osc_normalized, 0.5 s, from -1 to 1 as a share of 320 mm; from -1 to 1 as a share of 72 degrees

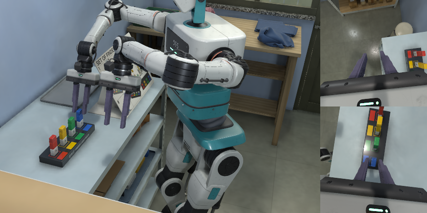R 487 -185 109, 21 27 -94, 79 -61 0, 33. L 427 167 251, 21 27 -94, 79 -62 0, 46. Base. Camera 708 1246 962, -33 -80 -50, -93 35 4

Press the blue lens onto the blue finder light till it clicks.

[-0.003, 0.001, 0.142, 0.000, 0.000, 0.000, 0.49, 0.000, 0.000, 0.000, 0.000, 0.000, 0.000, 0.29, 0.000, 0.000, 0.000]
